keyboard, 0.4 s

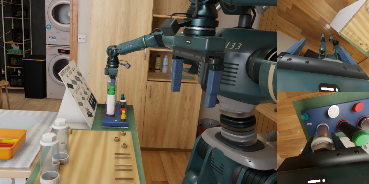R -123 380 1506, 1 100 0, 15 0 -99, 56. L 123 140 558, 0 100 0, -43 0 90, 110. Base. Camera 515, 2 25 97, 100 -7 0

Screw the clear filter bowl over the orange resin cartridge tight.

R> e45 x3
